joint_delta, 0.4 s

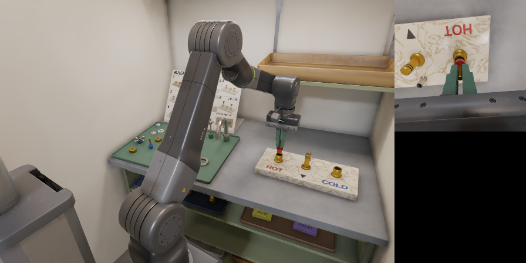R joints 4 43 69 0 68 -9, 626 -110 109, 0 0 -100, -8 100 0, 7. Torso joints 438. Camera -201 -345 609, 70 53 -47, 58 -81 -6

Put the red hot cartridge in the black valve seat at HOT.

R498509507495484504493
